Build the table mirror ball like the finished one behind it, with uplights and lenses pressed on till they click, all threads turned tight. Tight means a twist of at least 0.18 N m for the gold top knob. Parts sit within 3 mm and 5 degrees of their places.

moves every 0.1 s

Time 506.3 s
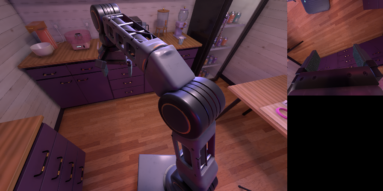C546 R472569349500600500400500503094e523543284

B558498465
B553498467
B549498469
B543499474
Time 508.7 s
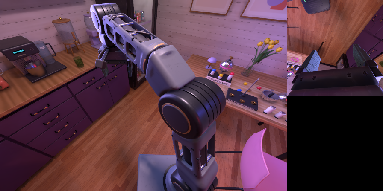C546 R473569349500600500400500503094e523543284

B513498422
B512498424
B511498426
B511498427
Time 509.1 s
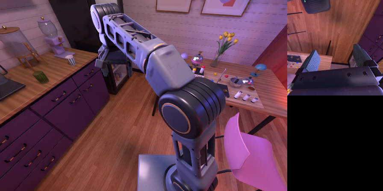C546 R473569349500600500400500503094e523543284

B511498431
B510498436
B508498442
B507498447
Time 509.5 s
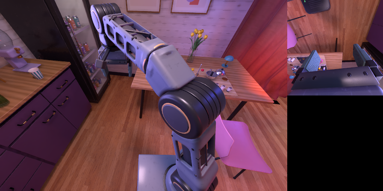C546 R473569349500600500400500503094e523543284

B507498454
R499500500 B506498461
B504498470
B502498477
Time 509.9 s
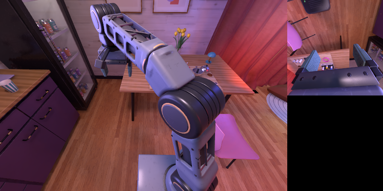C546 R472569349500600500400500503094e523543284

R500500499 B501498485
R500500499
hold
hold
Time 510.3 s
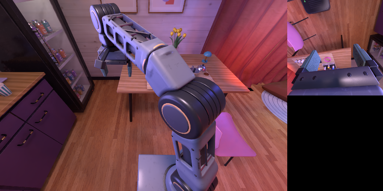C546 R472569349500600500400500503094e523543284

hold
B500500500
B502500500
B507500500
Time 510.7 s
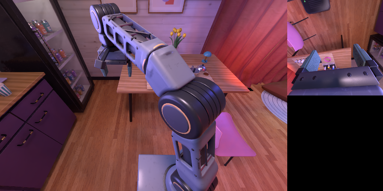C546 R472569349500600500400500503094e523543284

B515500500
B522500503
B529500506
B536501508
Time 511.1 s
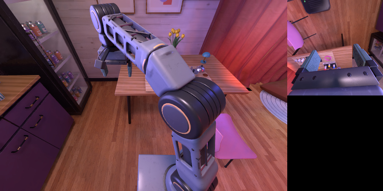C546 R472569349500600500400500503094e523543284

B542501507
B547501505
B552501504
B557502503
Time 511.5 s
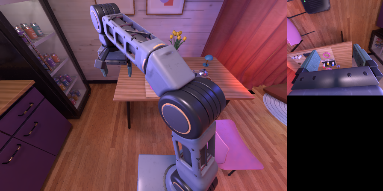C546 R472569349500600500400500503094e523543284

B561502502
B565502500
B567501498
B569501497
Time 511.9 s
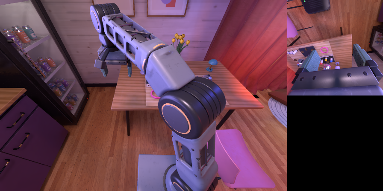C546 R472569349500600500400500503094e523543284

B570501496
B570501496
B569501495
B568501495
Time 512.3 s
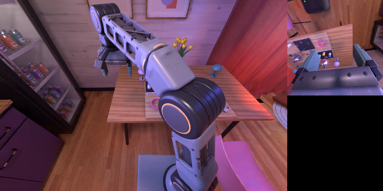C546 R472569349500600500400500503094e523543284

B567501495
B564501495
B560500495
B556500495
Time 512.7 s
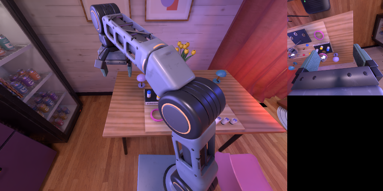C546 R472569349500600500400500503094e523543284

B551500497
B546501499
B540501499
B534500497
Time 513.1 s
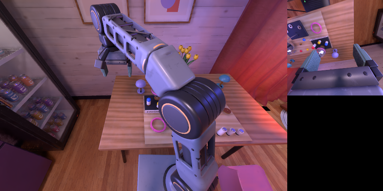C546 R472569349500600500400500503094e523543284

B527500496
B520500498
B513500500
B506500501
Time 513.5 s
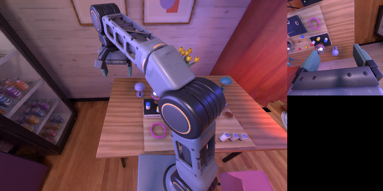C546 R472569349500600500400500503094e523543284

hold
hold
hold
hold
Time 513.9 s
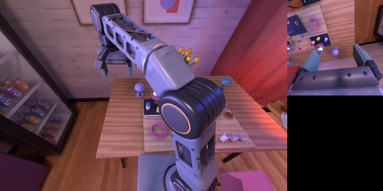C546 R472569349500600500400500503094e523543284

hold
R506504500500502500486 B500500500
R515509502500505500500
R528515503500510500500
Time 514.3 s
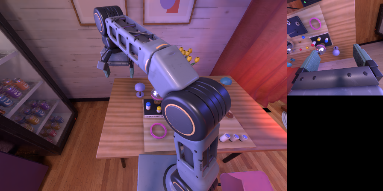C546 R475571349500600500400500507094e525542283

R539521504500515500500
R547526504500521500500
R552529505500525500500
R553529505500527500500
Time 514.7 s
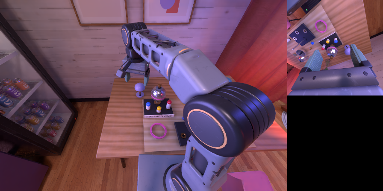C546 R495582351499600500407499537080e534539275

R553529504500529499500
R554528504500532499500
R555527505500534499500
R555527505500535499500
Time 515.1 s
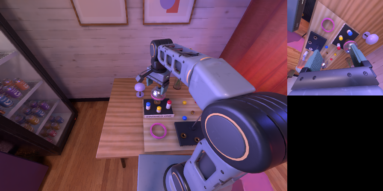C546 R520595353499600500435500576080e539538270

R554527504500537500500
R554525504501539500500
R555525504500540499500
R556525504500540499500
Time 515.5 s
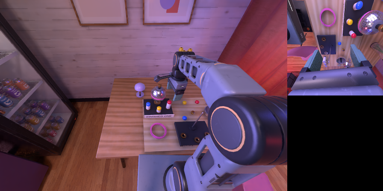C546 R544607354499600500489500599080e542538271

R556524505500541499500
R557523504500542500500
R557523504501541502500
R556523505504539505500
